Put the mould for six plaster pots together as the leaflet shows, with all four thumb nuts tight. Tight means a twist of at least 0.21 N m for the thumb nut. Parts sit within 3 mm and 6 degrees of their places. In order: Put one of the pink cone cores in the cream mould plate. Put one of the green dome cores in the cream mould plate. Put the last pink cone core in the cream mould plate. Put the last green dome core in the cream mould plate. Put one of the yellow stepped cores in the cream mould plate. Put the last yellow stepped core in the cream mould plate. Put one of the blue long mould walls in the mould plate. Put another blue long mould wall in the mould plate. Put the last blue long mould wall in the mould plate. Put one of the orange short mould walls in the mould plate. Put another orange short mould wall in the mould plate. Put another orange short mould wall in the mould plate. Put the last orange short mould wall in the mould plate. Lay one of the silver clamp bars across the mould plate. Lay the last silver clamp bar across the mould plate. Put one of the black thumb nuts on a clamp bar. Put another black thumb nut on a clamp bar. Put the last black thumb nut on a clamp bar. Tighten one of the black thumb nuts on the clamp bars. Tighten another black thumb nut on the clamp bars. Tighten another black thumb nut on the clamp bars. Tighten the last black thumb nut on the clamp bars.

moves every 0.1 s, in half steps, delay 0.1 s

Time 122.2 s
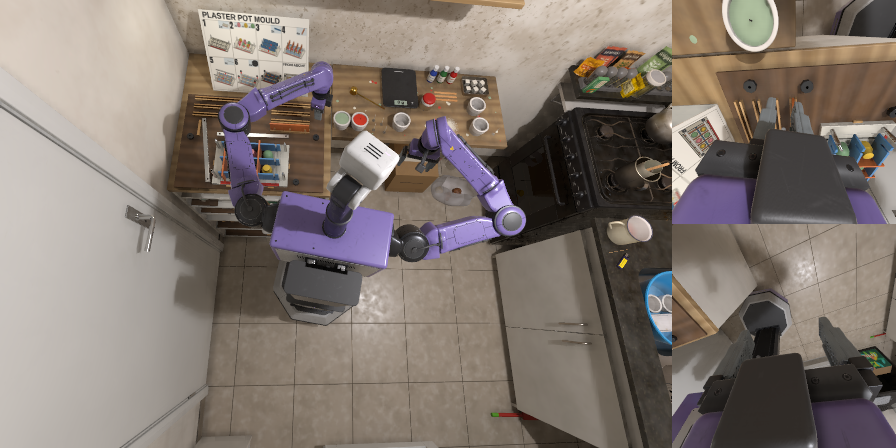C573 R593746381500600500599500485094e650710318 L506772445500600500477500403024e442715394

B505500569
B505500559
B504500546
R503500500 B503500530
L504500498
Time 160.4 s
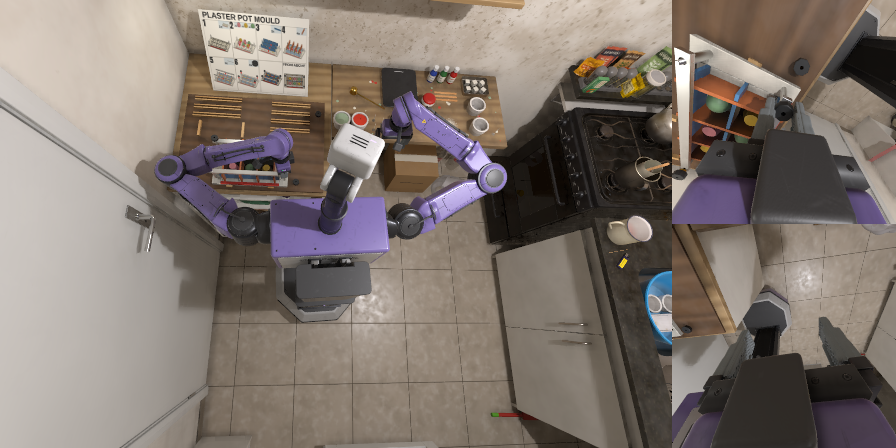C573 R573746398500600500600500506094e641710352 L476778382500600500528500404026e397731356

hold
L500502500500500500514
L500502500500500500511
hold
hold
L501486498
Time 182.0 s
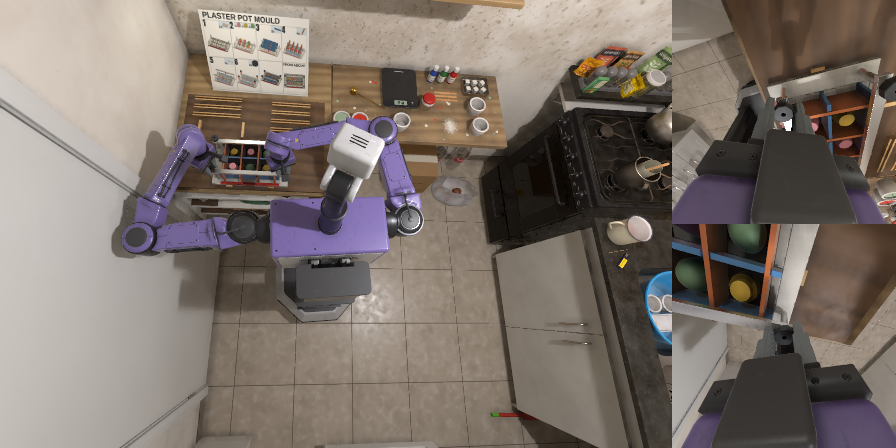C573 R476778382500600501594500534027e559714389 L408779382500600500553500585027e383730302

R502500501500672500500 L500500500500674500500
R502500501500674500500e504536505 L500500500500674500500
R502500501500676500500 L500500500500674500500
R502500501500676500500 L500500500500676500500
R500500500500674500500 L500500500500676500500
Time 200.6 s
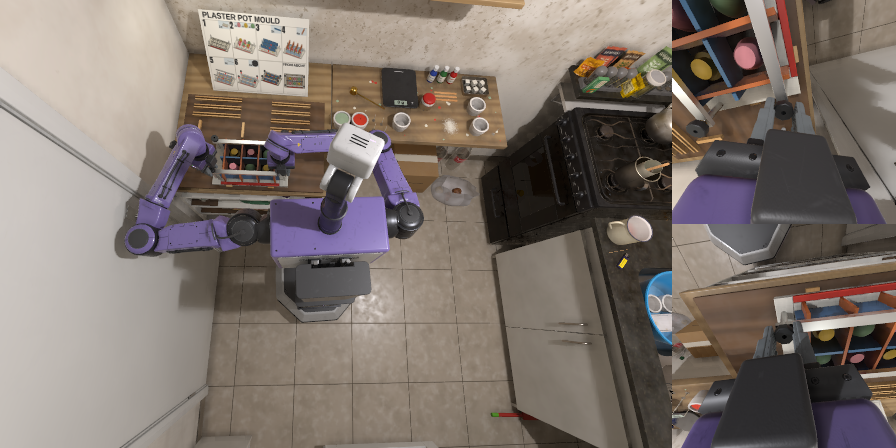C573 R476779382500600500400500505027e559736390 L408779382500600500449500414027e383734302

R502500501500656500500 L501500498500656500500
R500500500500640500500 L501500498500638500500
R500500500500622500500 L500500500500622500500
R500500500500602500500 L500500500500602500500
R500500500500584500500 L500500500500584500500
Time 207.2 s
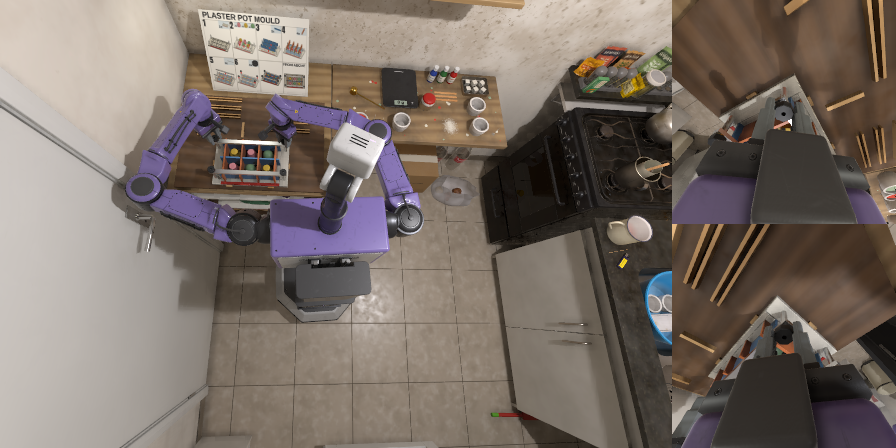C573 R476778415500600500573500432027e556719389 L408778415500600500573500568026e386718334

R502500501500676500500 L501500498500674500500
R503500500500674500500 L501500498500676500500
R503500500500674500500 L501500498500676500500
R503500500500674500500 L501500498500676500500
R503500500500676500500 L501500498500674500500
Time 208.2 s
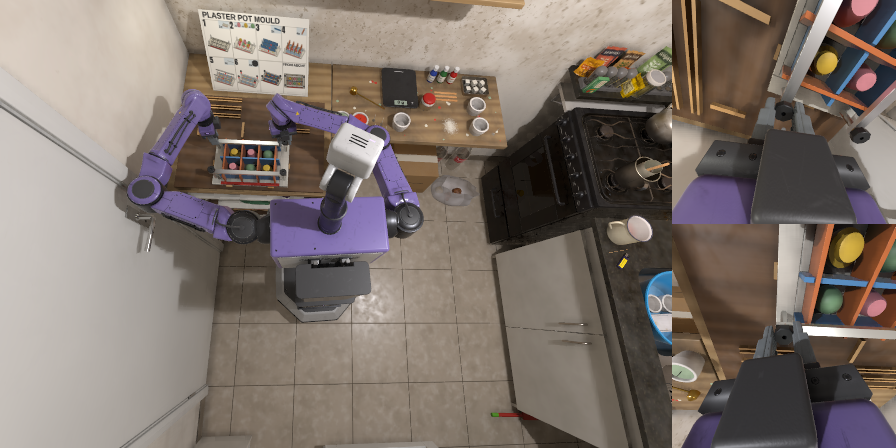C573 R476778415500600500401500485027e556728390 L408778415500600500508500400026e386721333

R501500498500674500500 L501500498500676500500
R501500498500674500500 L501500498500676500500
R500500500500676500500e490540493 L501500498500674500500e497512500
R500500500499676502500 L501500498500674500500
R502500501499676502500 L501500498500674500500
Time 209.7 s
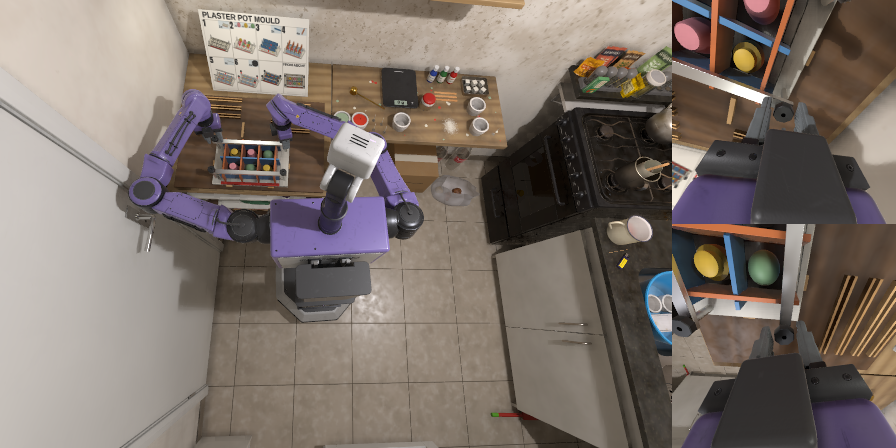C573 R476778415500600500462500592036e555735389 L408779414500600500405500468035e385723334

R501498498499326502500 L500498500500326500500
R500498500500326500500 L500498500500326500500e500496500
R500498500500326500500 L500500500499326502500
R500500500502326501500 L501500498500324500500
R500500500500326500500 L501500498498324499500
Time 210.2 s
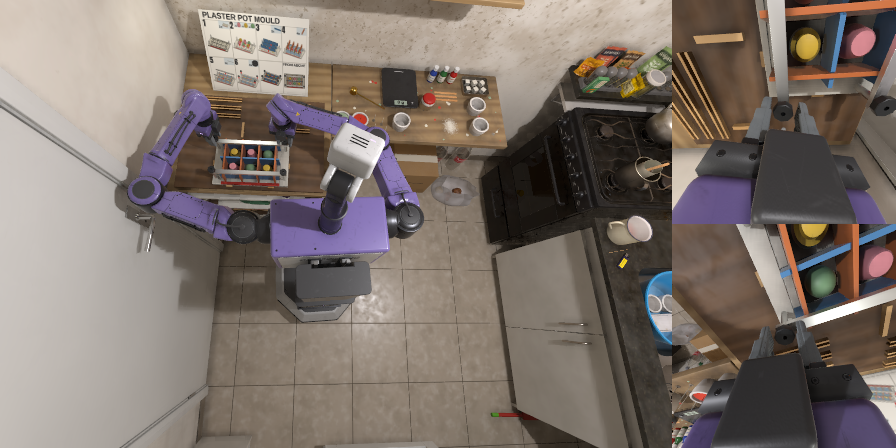C573 R476778415500600500400500506036e556729389 L408778415500600500487500401035e385722333

R500500500500326500500 L501500498500324500500
R502498501500326500500e500478500 L500498500500326500500e502492501
R500498500499326502500 L500500500500326500500
R500498500499326502500 L500500500500326500500
R502500501499324502500 L502498501500326500500
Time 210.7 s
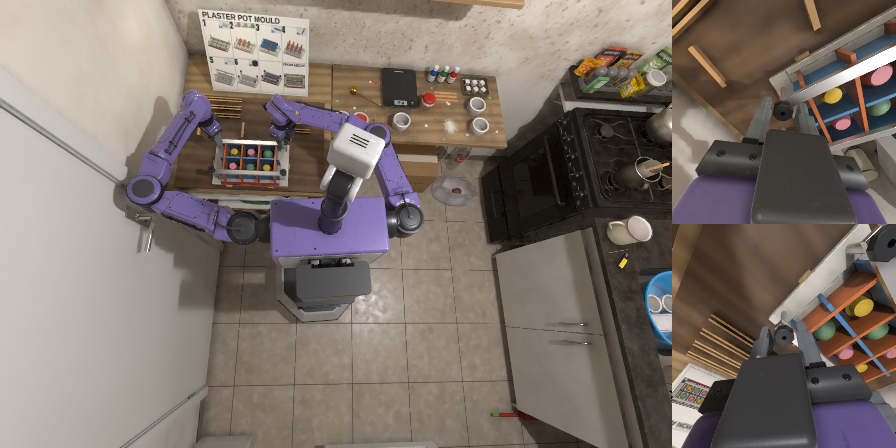C573 R476778415501600500451500413036e556724389 L408779414500600500584500445035e386720333

R502500501500324500500 L500500500498326499500e502494504
R501500498500324500500 L500498500500324500500
R500500500500326500500 L500500500500324500500
R500500500500326500500 L500500500500324500500
R500498500500326500500 L500500500500326500500e502490501
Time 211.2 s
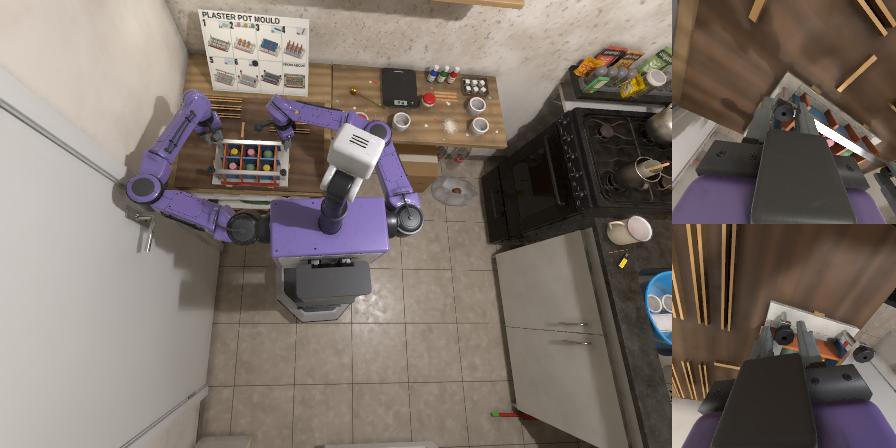C573 R476779415501600500557500418036e556720389 L408778414500600500586500551035e386718334

R500498500500326500500 L500500500500326500500
R500498500500326500500 L501498498500326500500
R500500500500342500500 L501500498500342500500e500496497
R501500498500424500500 L500498500500424500500
R501500498500522500464 L500500500500522500464
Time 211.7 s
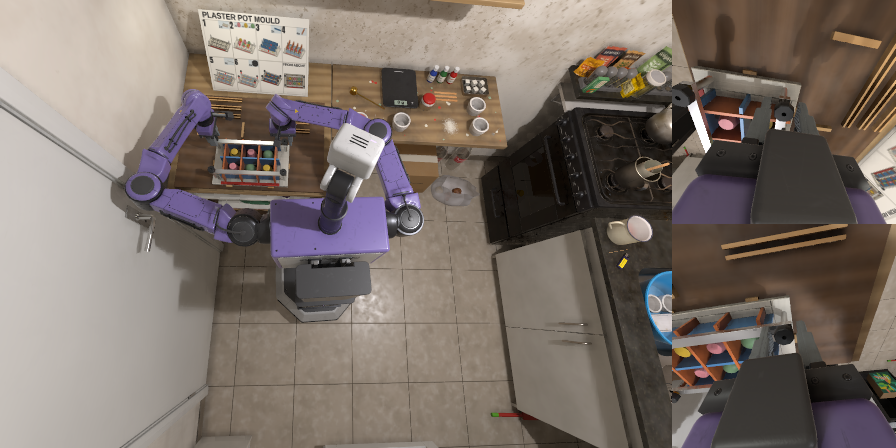C573 R476778415500600501599500514036e556716389 L408778414500600500492500600035e386716334

R500500500500606500500 L500500500500606500500
R502500501500650500500e502522504 L501500498500650500500
R502500501500666500500 L501500498500666500500
R502500501499672502500 L501500498501672498500e496514495
R502500501499674502500 L501500498501674498500
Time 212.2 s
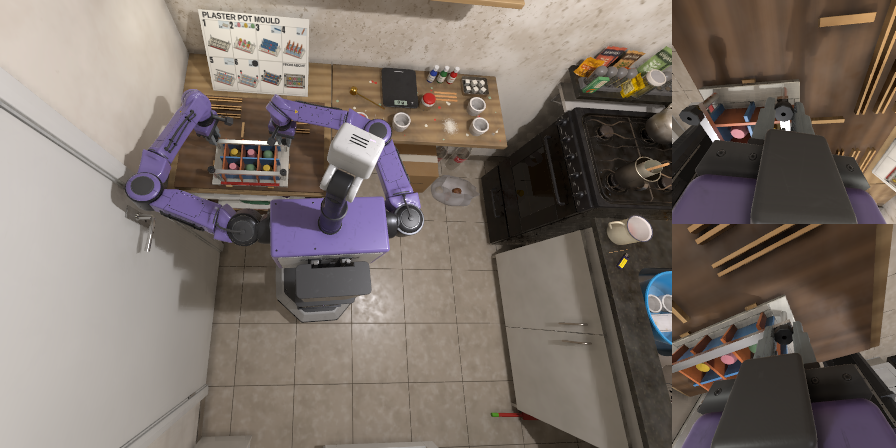C573 R476778415501600500595500470026e556718389 L408778415500600500537500593026e386717334

R502500501499676502500 L501500498500674500500
R502500501500676500500 L501500498500674500500
R503500500500676500500 L501500498500674500500
R503500500500674500500 L501500498500676500500e498510499
R503500500500674500500 L501500498500676500500
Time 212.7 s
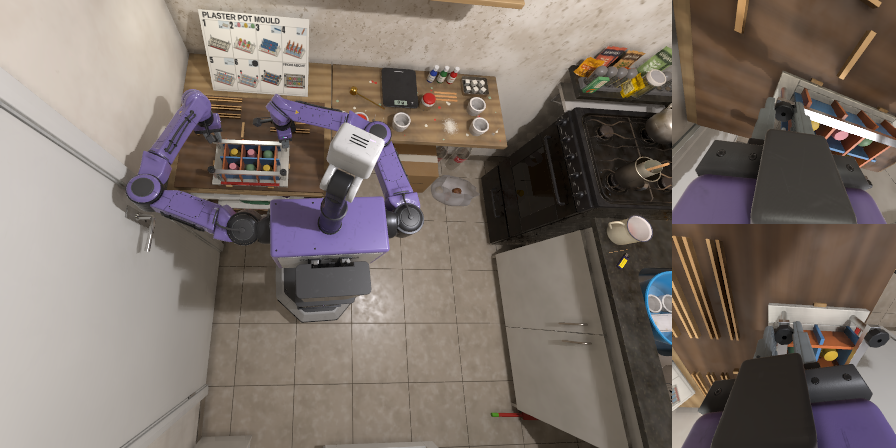C573 R476778415500600500514500401026e556722389 L408778415500600500600500508026e386719334

R503500500500674500500 L501500498500676500500
R503500500500676500500 L501500498500674500500
R503500500500676500500 L501500498500674500500e499514502
R503500500500676500500 L501500498500674500500
R501500498500674500500 L500500500500676500500
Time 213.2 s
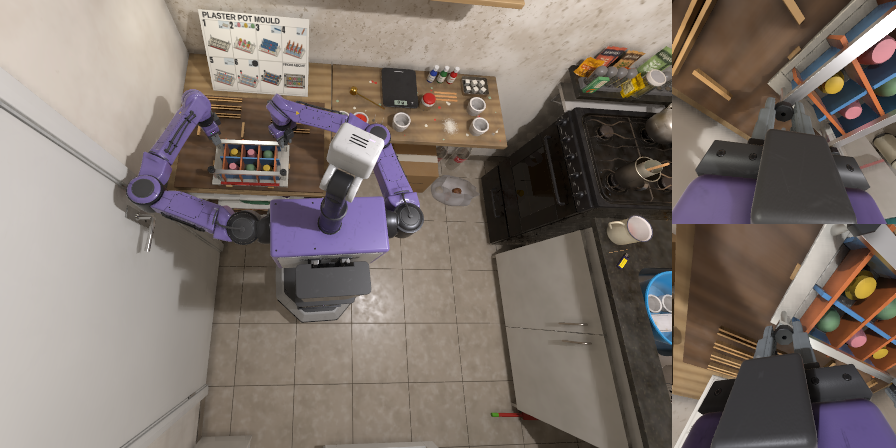C573 R476779415500600500417500444026e556726390 L408779415500600500551500414026e386720334

R501500498500674500500 L500500500500676500500
R501500498500674500500e495538496 L500500500500676500500
R501500498500674500500 L500500500500674500500e498510499
R500500500500674500500 L500500500500674500500
R500500500499676502500 L500500500500674500500
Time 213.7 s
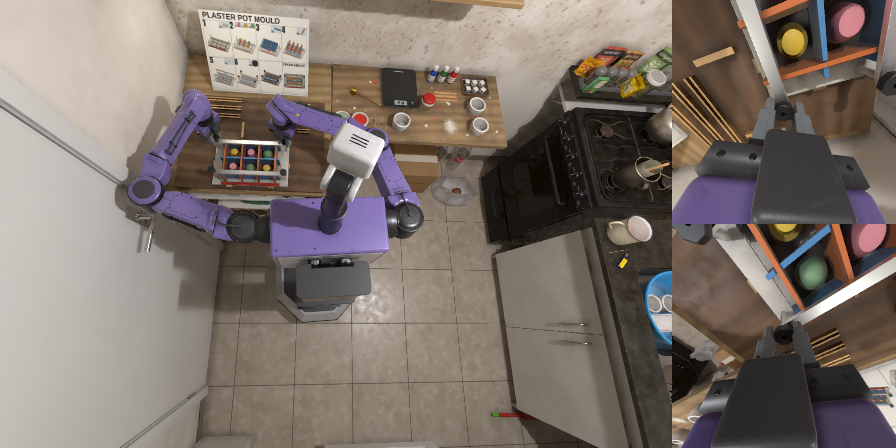C573 R476779415500600500413500550026e556732389 L408779414500600500444500417026e386722334

R500500500499676502500 L500500500500674500500
R500500500500676500500 L500500500500676500500
R500500500500674500500 L500500500500676500500
R502500501500666500500 L500500500500668500500
R502500501500624500500 L500500500500624500500e498510499
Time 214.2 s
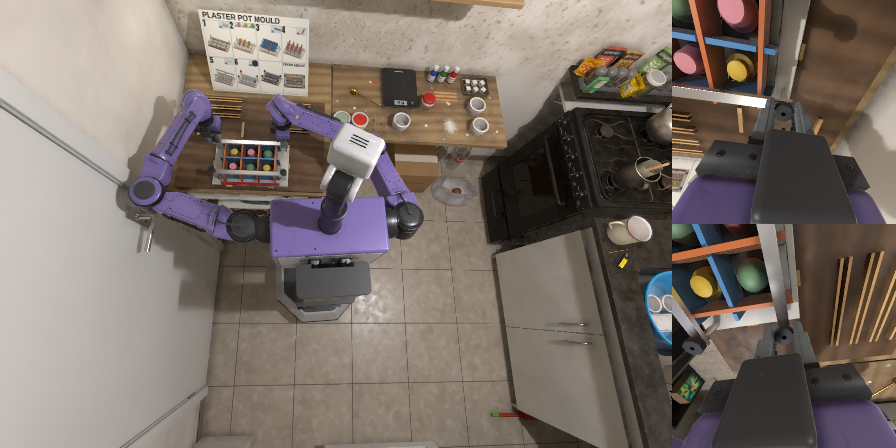C573 R476779415500600500507500600026e554738388 L408779414500600500401500514026e385723334

R502500501500576500500 L500500500500576500500
hold
hold
hold
hold
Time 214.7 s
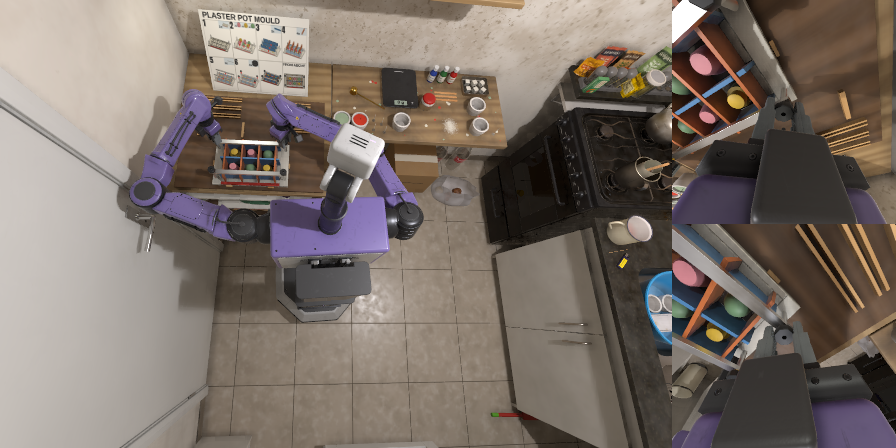C573 R476779415500600500558500581026e553741387 L408779414500600500423500564026e385724334

hold
R502500501500450500515 L500500500500450500515
R502500501500400500510 L500500500500400500510
R500500500500354500500 L503500500500356500500
R500498500500336500500 L503500500500336500500
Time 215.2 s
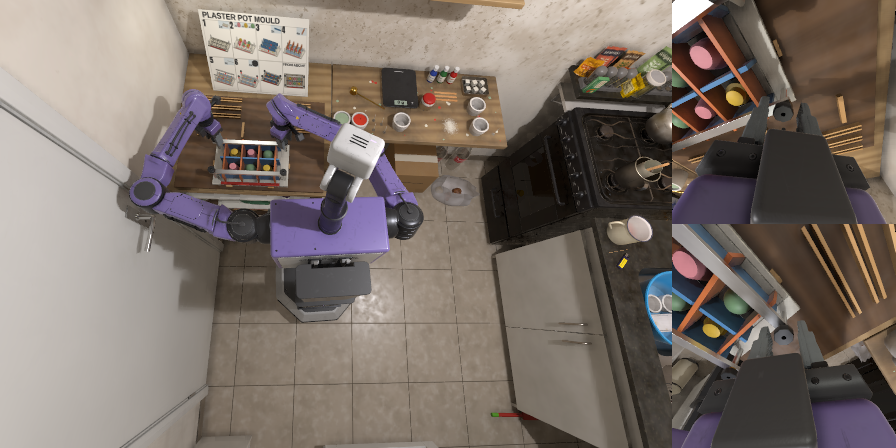C573 R476779415500600500545500589036e554740387 L408779414500600500414500550036e385724334

R501500498500328500500 L503498500500330500500
R501498498499328502500 L500498500500326500500e500496500
R501500498499326502500 L500498500500326500500
R500498500499326502500 L500500500500326500500
R500500500500326500500 L500500500500326500500
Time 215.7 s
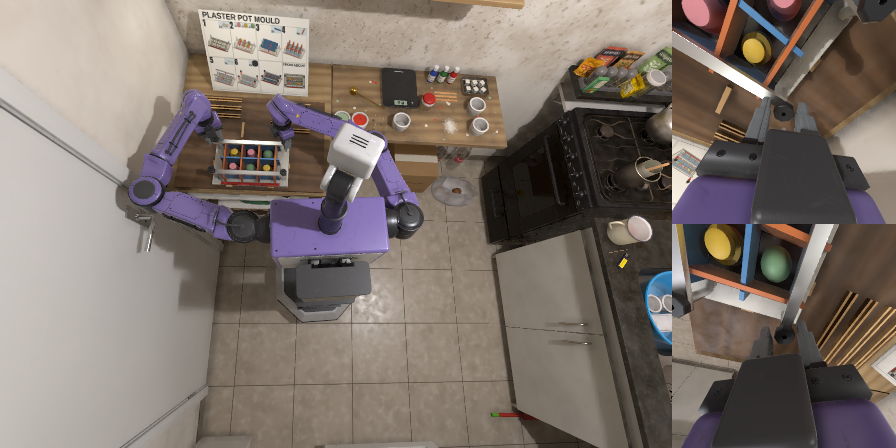C573 R476779415500600500442500582036e555734389 L408779414500600500415500448036e385723334

R500498500500326500500 L500498500500326500500
R500500500502326501500 L500500500500326500500e500494500
R500498500500326500500 L500498500500326500500
R502498501499326502500 L500500500500324500500
R500500500500326500500 L501500498500324500500
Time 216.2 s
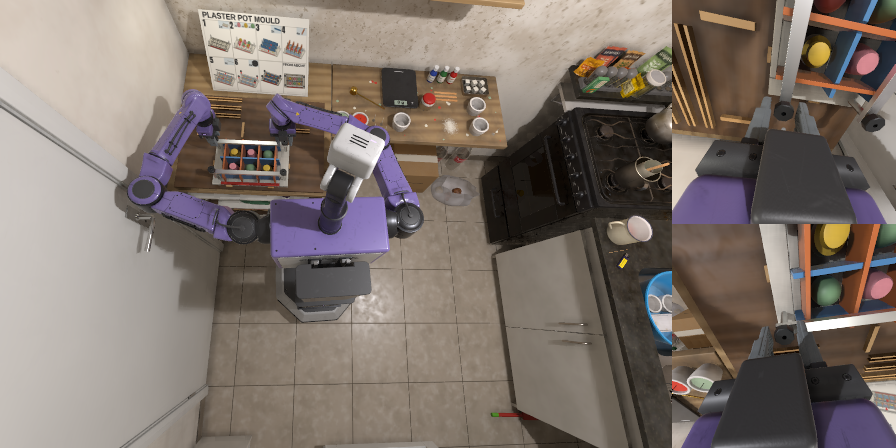C573 R476779415500600500401500484036e556728390 L408779415500600500509500400036e386721333

R500500500499326502500 L501500498500324500500
R500500500500324500500e503482500 L501500498498326499500e501494498
R500498500499324502500 L500498500498326499500
R500498500500326500500 L500498500498326499500
R500498500500326500500 L500498500500326500500
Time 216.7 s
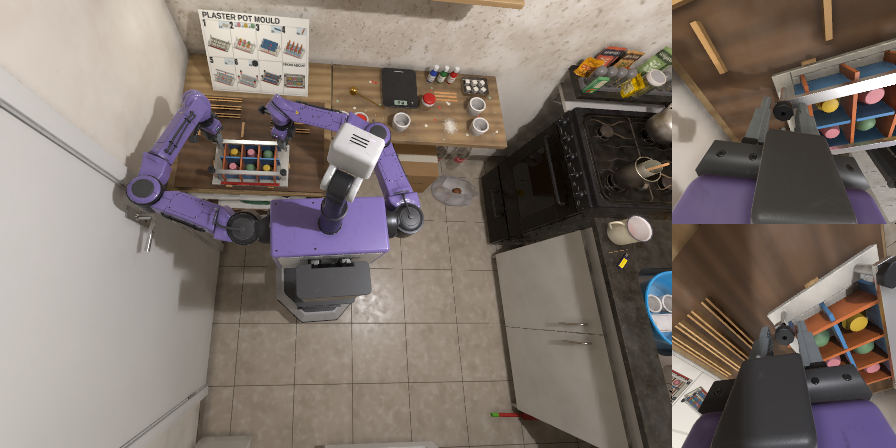C573 R476779415501600500472500404036e556723389 L408779414500600500594500465036e386720333

R502500501500326500500 L502498501500326500500e502494504
R501500498500326500500 L502500501500326500500
R501500498499326502500 L500500500500326500500
R500500500499326502500 L500500500500324500500
R502500501500324500500 L500498500500324500500e502490501
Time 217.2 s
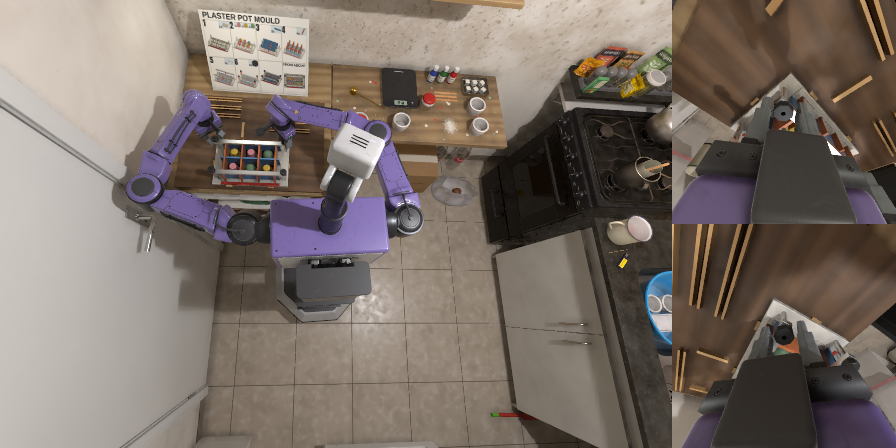C573 R476779415501600500574500432036e556719389 L408779415500600500573500569036e386718334

R502498501500324500500 L500498500500324500500
R500498500500342500500 L500500500500342500500
R500498500500424500500 L500500500500424500500
R500500500500522500464 L500500500500522500464
R500500500500606500500 L500500500500606500500e499512502
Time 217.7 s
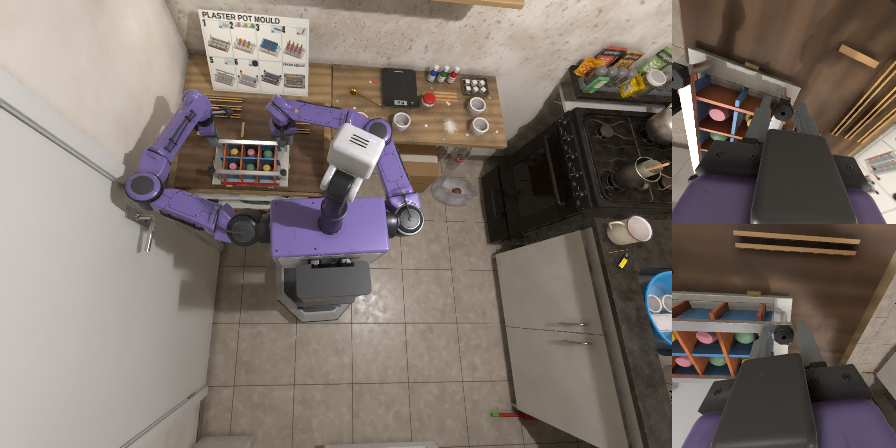C573 R476778415500600500596500528036e556716389 L408779415500600500478500598036e386716334

R501500498500650500500 L501500498500650500500
R501500498500668500500 L500500500500668500500
R501500498500672500500e502522504 L501500498500672500500
R500500500500674500500 L501500498500674500500
R500500500500674500500 L501500498500674500500
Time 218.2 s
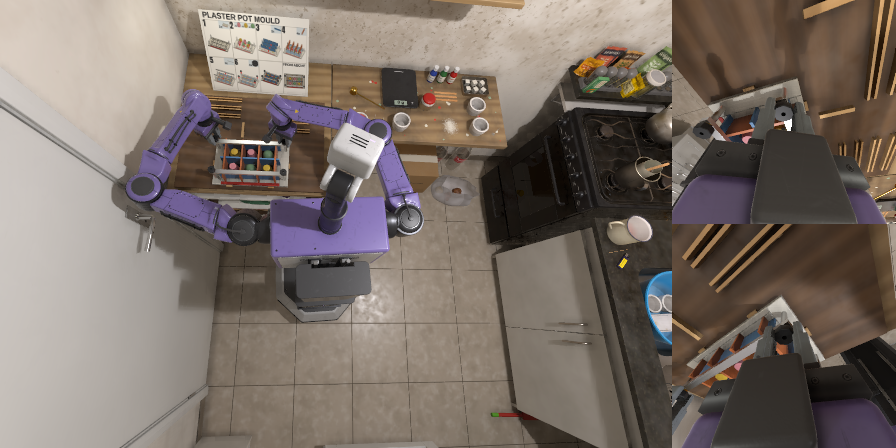C573 R476778415500600500586500449027e556718389 L408779415500600500556500583026e386718334

R500500500500674500500 L501500498500674500500e499514502
R500500500500674500500 L501500498500674500500
R500500500500676500500 L501500498500676500500
R500500500500676500500 L501500498500676500500
R500500500500676500500 L501500498500676500500
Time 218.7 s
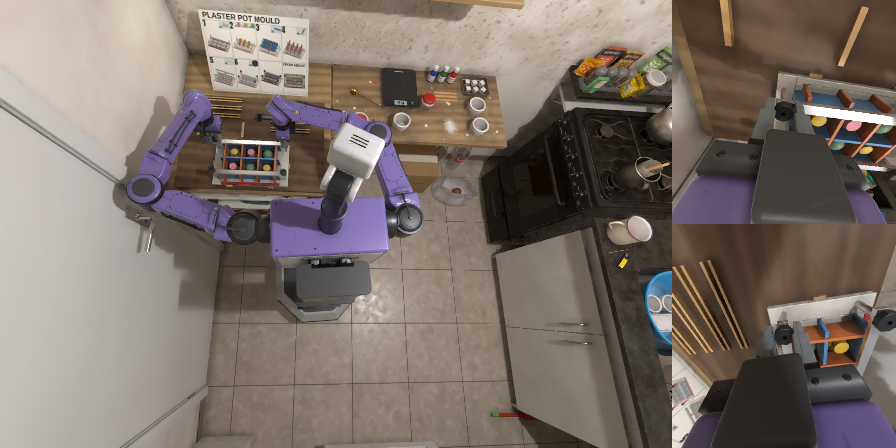C573 R476779415501600500493500400027e556722389 L408779415500600500599500486026e386720334

R502500501499674502500 L500500500500674500500
R502500501500674500500e502532501 L500500500500674500500e499512502
R502500501500674500500 L500500500500674500500
R502500501500676500500 L500500500500674500500
R502500501500676500500 L498500499500676500500
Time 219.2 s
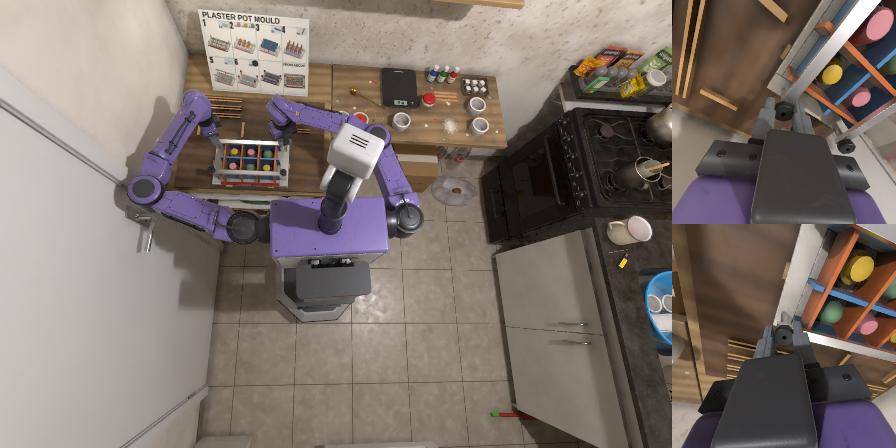C573 R476779415500600500407500463027e556727390 L408779415500600500530500405026e386721334

R502500501500676500500 L498500499500676500500
R502500501500674500500 L498500499500676500500
R502500501500674500500 L498500499500674500500e499512502
R502500501500674500500 L500500500500674500500
R502500501500676500500 L500500500500674500500
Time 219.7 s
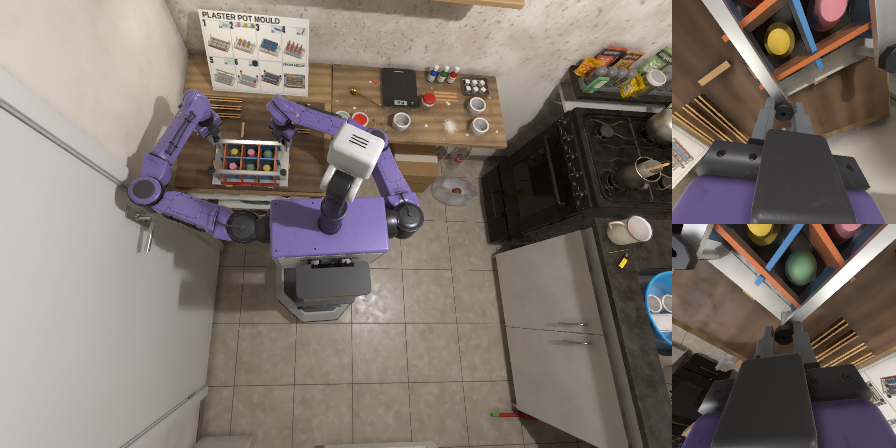C573 R476779415500600500426500568027e556732389 L408779415500600500427500432026e386722334

R502500501500676500500 L500500500500674500500
R502500501500676500500e493542490 L500500500500674500500
R502500501500658500500 L500500500500658500500
R502500501500576500500 L500500500500576500500
R502500501500478500514 L500498500500478500514
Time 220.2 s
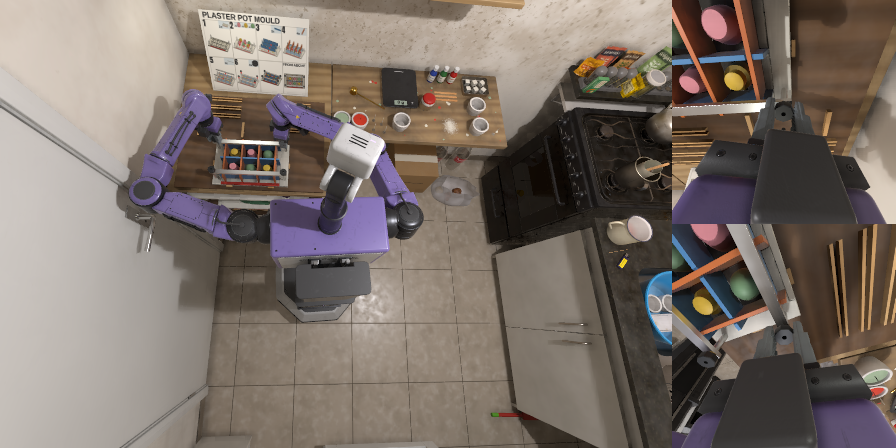C573 R476779415500600500528500596027e554739388 L408779415500600500406500534026e385724334

R502500501500394500510 L500498500500396500509e500500503
R503500500500350500500 L500498500500352500500
R501500498500332500500 L500500500500334500500
R500500497500328500500 L501500498500328500500
R498498499500326500500 L501500498500326500500
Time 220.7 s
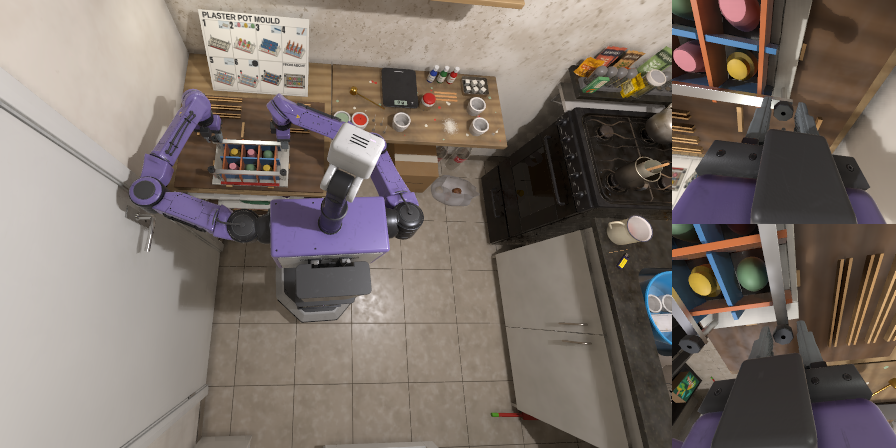C573 R476779415500600500483500599037e555736389 L408779415500600500400500490035e385723334

R500498500500326500500 L503500500500326500500
R500498500499326502500 L502500501500326500500e500496500
R502500501499326502500 L500500500500326500500
R500500500499326502500 L500498500500326500500
R501500498500326500500 L500498500500324500500
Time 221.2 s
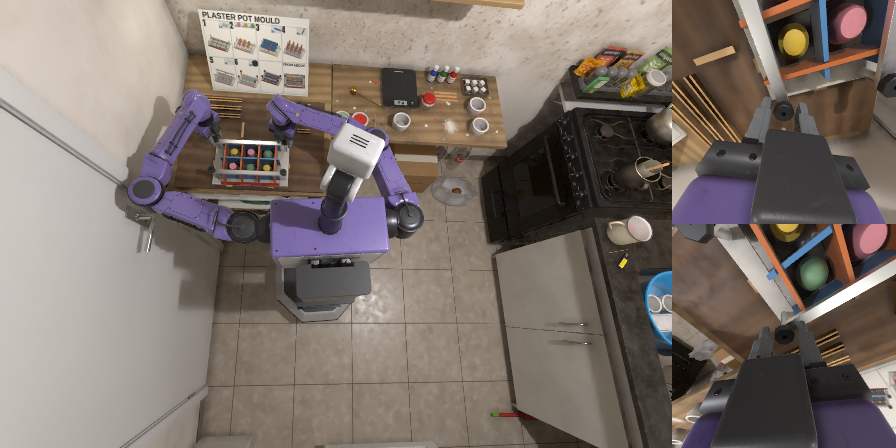C573 R476779415500600500404500528037e556730389 L408779415500600500465500406035e386722334

R500498500502326501500 L500498500500324500500
R500498500502326501500 L500500500498324499500e500496500
R502498501500326500500 L501500498498326499500
R502500501500326500500 L500500500498326499500
R500500500500324500500e498482499 L500500500500326500500
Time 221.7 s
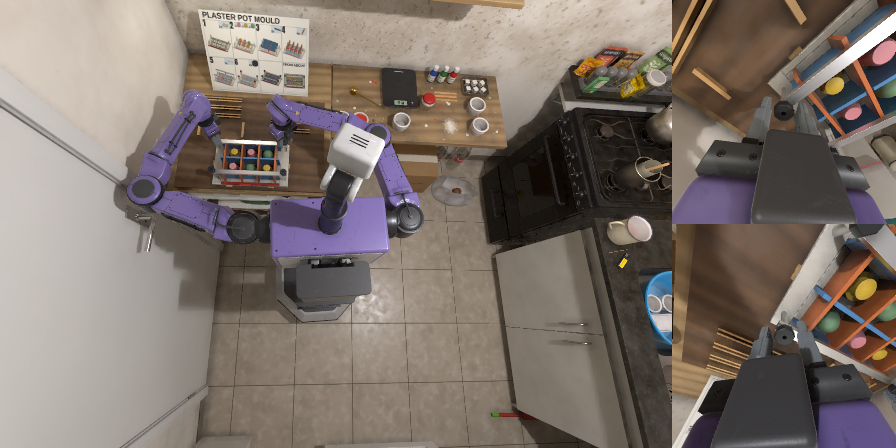C573 R476779415500600500433500426037e556724390 L408779415500600500569500428035e386721333

R500500500500324500500 L500498500500326500500
R501500498500324500500 L501500498500326500500
R501500498500326500500 L503498500500326500500
R500498500500326500500 L502498501500324500500e502492501
R500498500500326500500 L500498500500324500500
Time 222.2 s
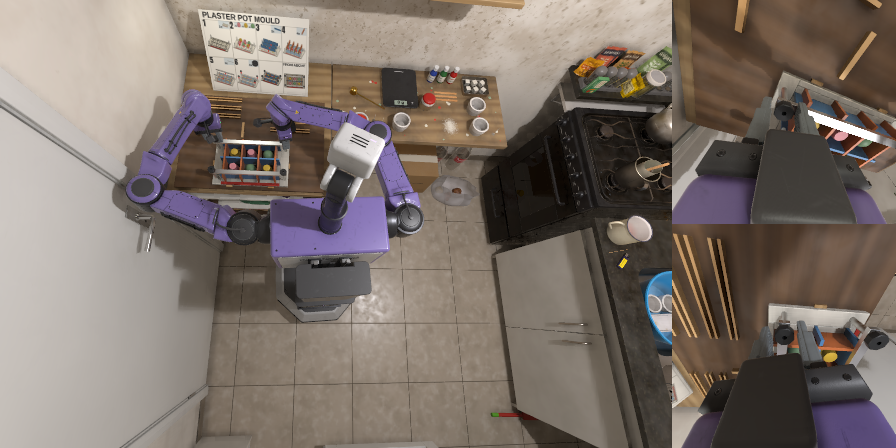C573 R476779415500600500538500407037e556720389 L408779414500600500595500531035e386719333

R500498500500326500500 L500500500500324500500
R500500500500326500500 L500500500500326500500
R500500500500326500500 L500500500500326500500e502492501
R500500500500334500500 L500500500500334500500
R500500500500374500500 L500498500500374500500
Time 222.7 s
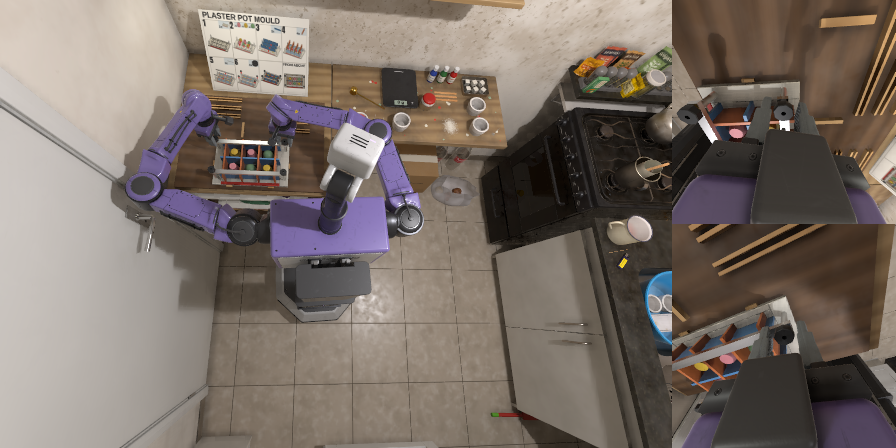C573 R476779415500600501600500493037e556717389 L408779415500600500514500599035e386716334

hold
hold
hold
R501498498500496500500
hold
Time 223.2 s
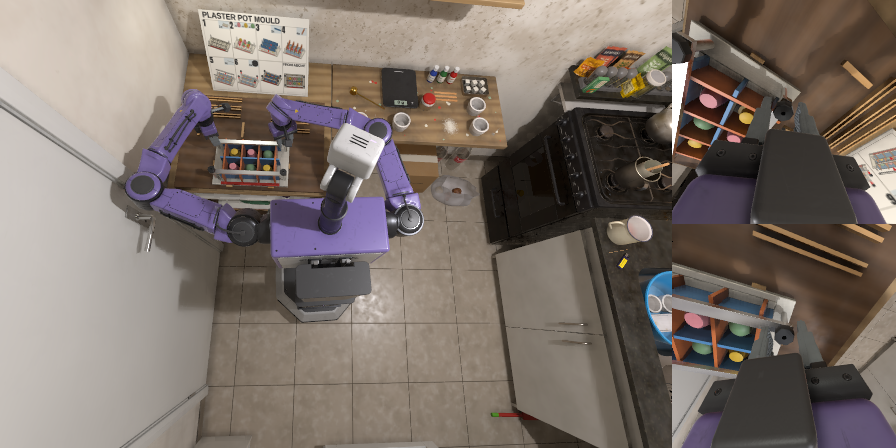C573 R476779415500600501589500546037e556715388 L408778415500600500460500592035e386716334

hold
R500500500500550500464 L501500498500550500464
R500500500498600499500 L501500498500598500500
R502500501498644499500 L500500500500644500500
R502500501500664500500 L500500500500664500500e497514498
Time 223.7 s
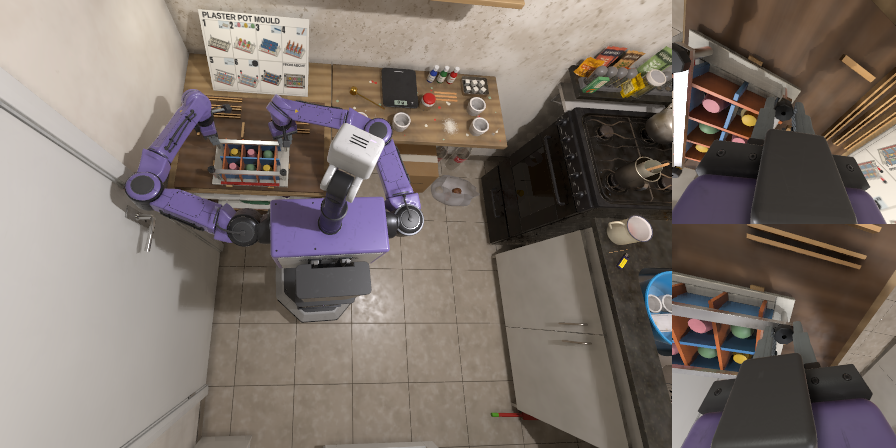C573 R476779415500600500595500531027e556716388 L408778415500600500475500597027e386716334

R502500501500670500500e502520504 L500500500500672500500
R502500501500674500500 L501500498500674500500
R502500501500674500500 L501500498500674500500
R502500501500674500500 L501500498500674500500
R502500501500674500500 L501500498500674500500
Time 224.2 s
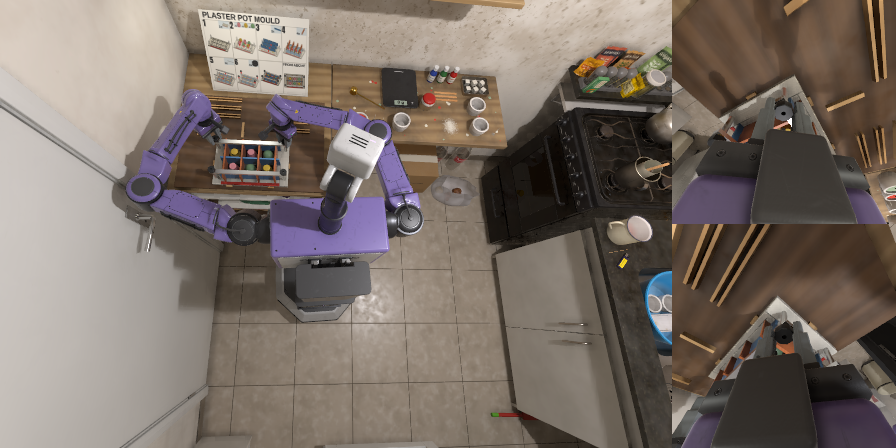C573 R476779415500600500573500432027e556719389 L408779415500600500573500568027e386718334

R502500501500676500500 L501500498500674500500
R502500501500676500500 L501500498500674500500
R502500501500676500500e500528503 L501500498500674500500e499514502
R502500501500674500500 L501500498500676500500
R503500500500674500500 L501500498500676500500
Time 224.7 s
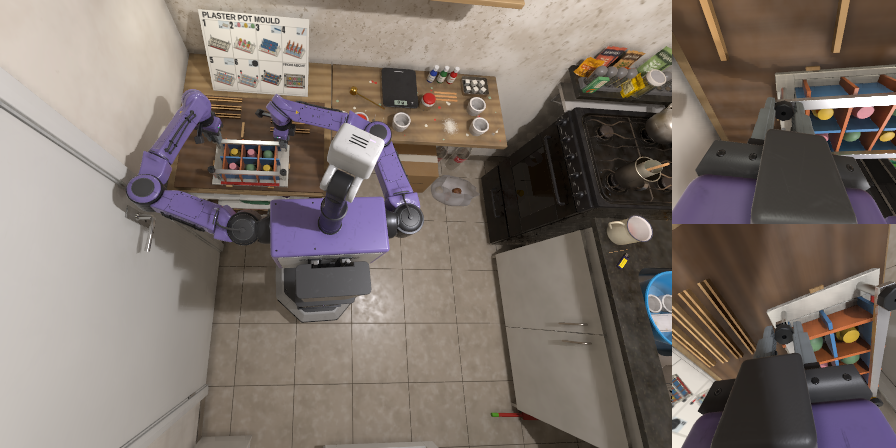C573 R476779415500600500470500404027e556722389 L408779415500600500593500464027e386719334

R503500500500674500500 L501500498500676500500
R503500500499676502500 L500500500500674500500
R502500501499676502500 L500500500500674500500
R500500500499676502500 L500500500500674500500e498510499
R500500500500674500500 L498500499500674500500
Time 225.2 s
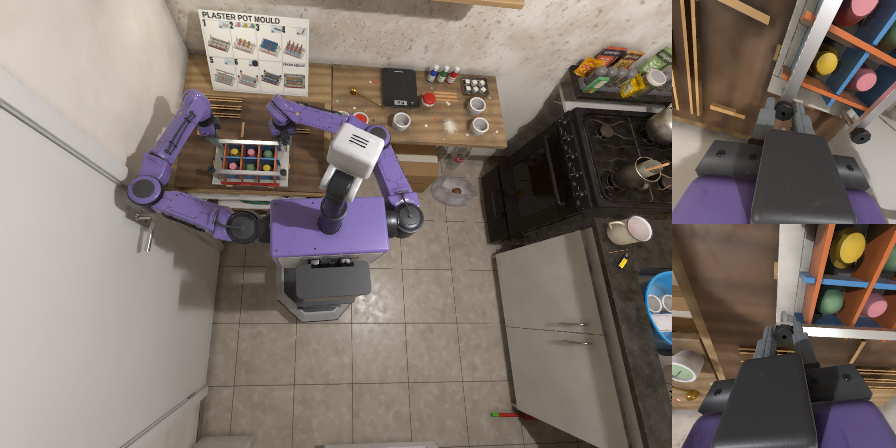C573 R476779415500600500401500485027e556727390 L408779415500600500508500400027e386721334

R500500500499674502500 L498500499500674500500
R500500500499674502500 L500500500500676500500
R500500500500676500500e495540494 L500500500500676500500
R502500501500676500500 L500500500500676500500
R502500501500676500500 L500500500500674500500e499512502
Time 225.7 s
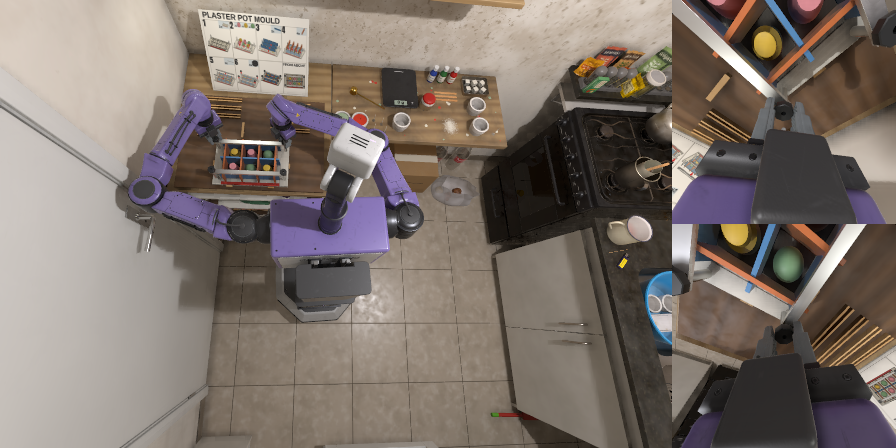C573 R476779415500600500443500582027e556733389 L408779415500600500414500449027e386722334

R502500501500674500500 L500500500500674500500
R502500501500658500500 L500500500500658500500
R502500501500576500500 L500500500500576500500
R502500501499478502514 L500500500500478500514
R502500501500394500509 L500500500500394500509
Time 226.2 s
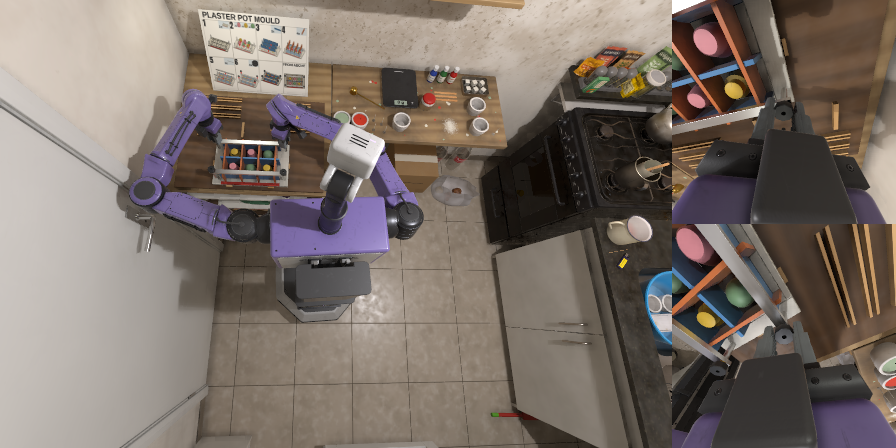C573 R476779415500600500541500591027e554739388 L408779415500600500412500547027e386724334

R502500501500350500500 L500500500500350500500e498500496
R500500497500332500500 L501500498500334500500
R500500497500328500500 L501500498500328500500
R500500497499326502500 L501500498500326500500
R500498500499326502500 L500500500500326500500
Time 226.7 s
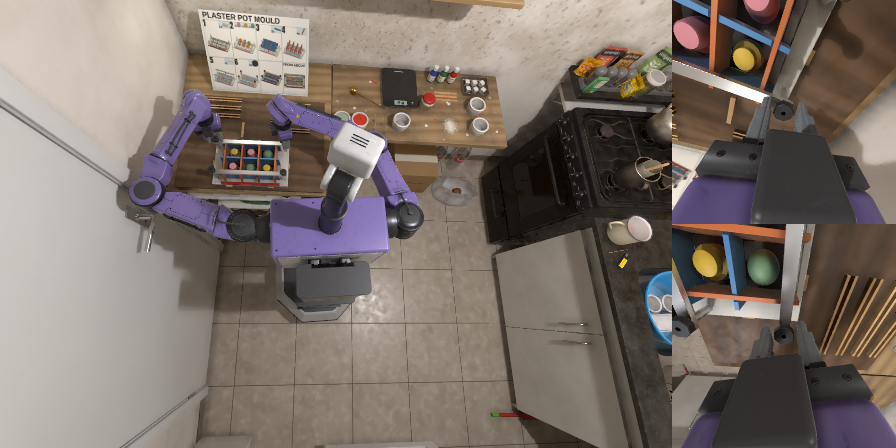C573 R476779415500600500462500592036e555734389 L408779415500600500405500468036e385723334

R500500500499326502500 L500500500500326500500
R502498501500326500500 L502500501500326500500
R500498500502326501500 L500500500499326502500e500496500
R500498500502326501500 L501498498500326500500
R501500498500326500500 L501498498500326500500
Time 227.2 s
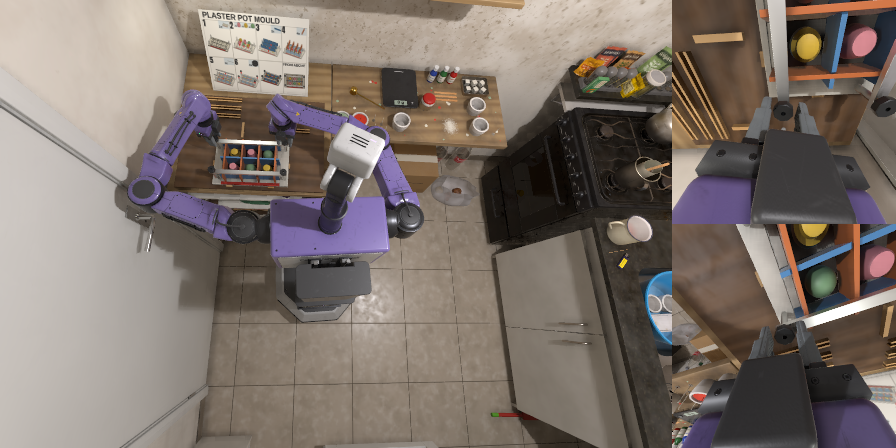C573 R476779415500600500400500506036e556728390 L408779415500600500487500401036e385721333

R500500500500326500500 L500498500500324500500
R500500500500324500500 L500500500498324499500
R500498500500324500500e501482498 L500500500498324499500
R502500501500326500500 L500500500498326499500
R502498501500326500500 L500500500500326500500
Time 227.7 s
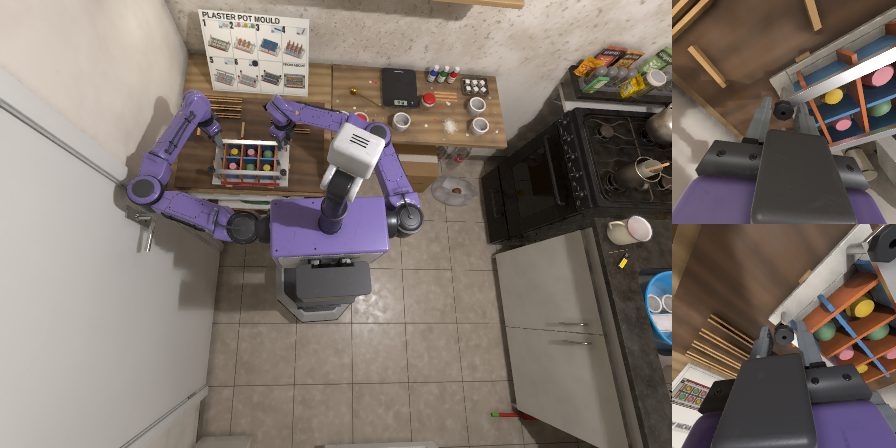C573 R476779415500600500451500413036e556723389 L408779414500600500584500445036e386720334

R502500501500326500500 L502498501500326500500e500494497
R501498498500326500500 L502498501500326500500
R501500498500326500500 L501500498500326500500
R501500498500326500500 L500500500500326500500
R500500500500326500500 L500500500500324500500
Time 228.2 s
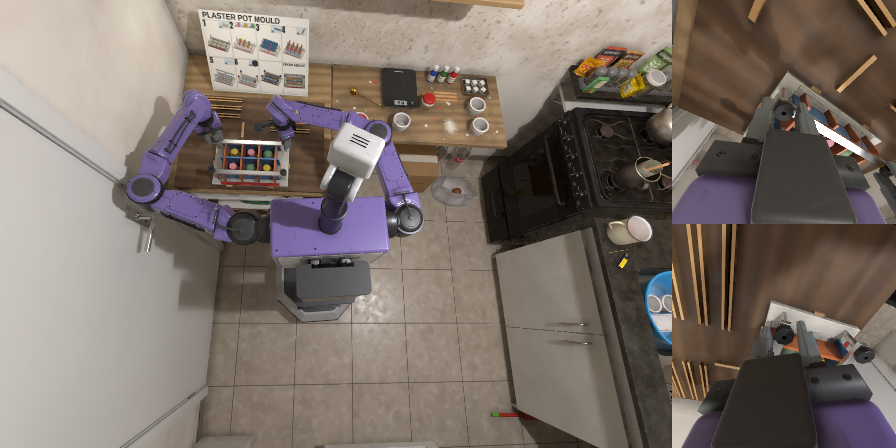C573 R476779415500600500557500418036e556719389 L408779415500600500586500551036e386718334

R500498500500324500500 L500498500500324500500e502492501
R500500500500324500500 L500498500500324500500
R500498500500342500500 L500498500500342500500
R500500500498424499500 L501500498500426500500
R500500500498522499464 L500500500500522500464
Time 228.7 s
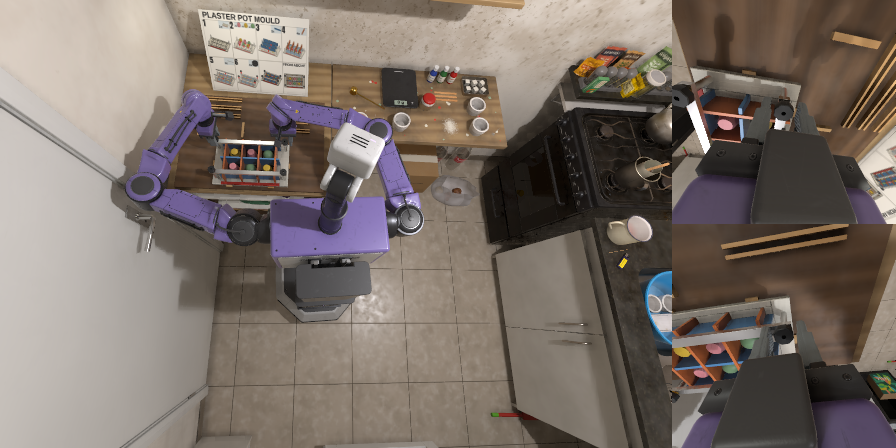C573 R476779415500600501599500515036e556716389 L408779415500600500492500600036e386716334

R500500500500606500500 L501500498500606500500e499512502
R500500500500650500500 L500500500500650500500
R502500501500668500500 L500500500500666500500
R503500500500672500500e502520504 L501500498500672500500
R503500500500674500500 L501500498500674500500
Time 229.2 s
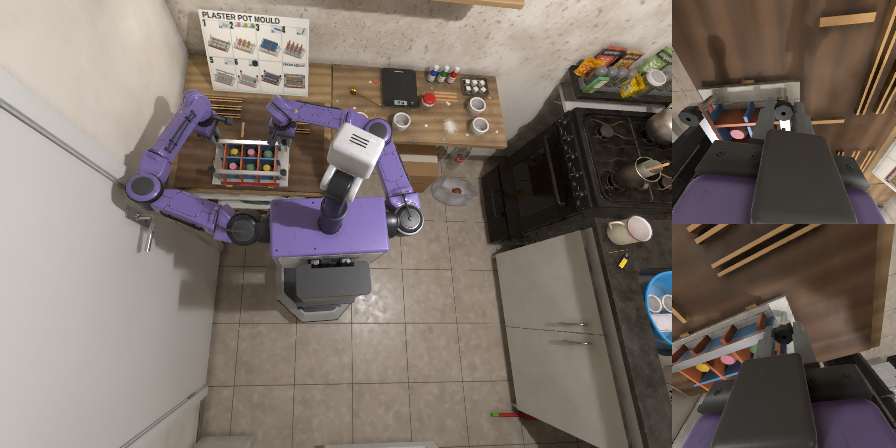C573 R476779415500600500595500470026e556717389 L408779415500600500537500593026e386717334

R503500500500674500500 L501500498500674500500
R503500500500674500500 L501500498500674500500
R503500500500676500500 L501500498500674500500
R503500500500676500500 L501500498500676500500e497516498
R503500500500676500500e500526503 L501500498500676500500
